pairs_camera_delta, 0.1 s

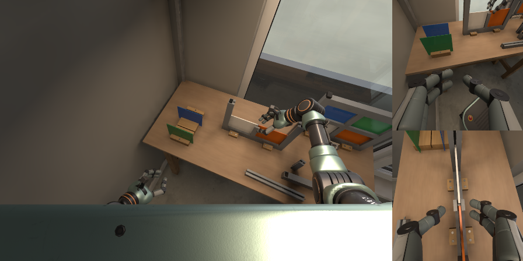R 316 -24 858, -45 22 86, 43 -80 43, 44, tips 0 -31 145, 12 30 147, -12 30 146. L -142 187 707, 45 -26 85, 78 57 -24, 18, tips 0 18 145, 12 -17 146, -12 -17 146. Base. Head 0 61. Camera 1684, 0 -48 -87

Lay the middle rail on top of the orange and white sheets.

R: position x=+8 y=+15 z=-40 rotation rx=-5.0 ry=+3.1 rz=-0.6 grip=+6 thumb thumb_x=+0 thumb_y=-3 thumb_z=+0 index index_x=+0 index_y=+3 index_z=+0 middle middle_x=+0 middle_y=+3 middle_z=+0 | L: position x=+0 y=+0 z=+0 rotation rx=+0.1 ry=-0.1 rz=+0.0 thumb thumb_x=+0 thumb_y=+0 thumb_z=+0 index index_x=+0 index_y=+0 index_z=+0 middle middle_x=+0 middle_y=+0 middle_z=+0 | base forward=+0 left=+0 turn_left=+0.0
